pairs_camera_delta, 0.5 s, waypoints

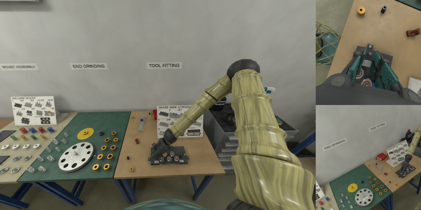R -18 363 773, -43 75 51, -5 -58 81, 23. Base. Head -17 36. Camera 1699, 0 -81 -58

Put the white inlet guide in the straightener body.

position x=+1 y=+6 z=+5 rotation rx=+0.0 ry=+0.2 rz=+0.2 grip=-10 | base forward=+0 left=+0 turn_left=+0.0 | head pan=+0.1 tilt=+0.0
